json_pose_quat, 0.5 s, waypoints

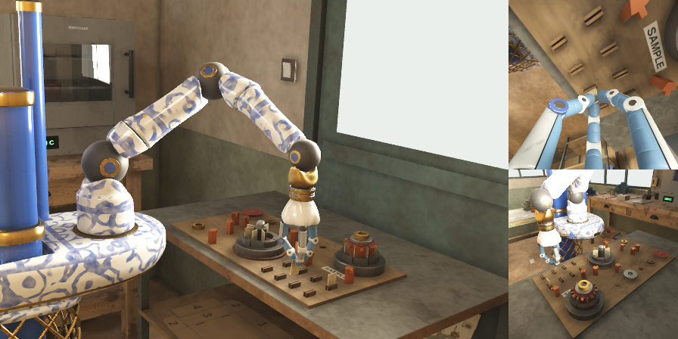R 384 -364 78, 0 0 -100, 47 -88 0, 4, tips 0 -6 145, 14 8 147, -6 5 146. Base. Camera -486 -1284 583, 60 76 -23, 79 -61 5
{"arm": {"position": [0.384, -0.364, 0.078], "rotation": [0.001, 0.970, 0.243, -0.002], "gripper": 0.004, "thumb": [0.000, -0.006, 0.145], "index": [0.014, 0.008, 0.147], "middle": [-0.006, 0.005, 0.146]}, "base": [0.000, 0.000, 0.000]}

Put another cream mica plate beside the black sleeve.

{"arm": {"position": [0.464, -0.208, 0.128], "rotation": [-0.013, 0.995, 0.090, -0.034], "gripper": 0.005, "thumb": [0.000, 0.004, 0.140], "index": [0.013, 0.008, 0.147], "middle": [0.008, -0.009, 0.135]}}
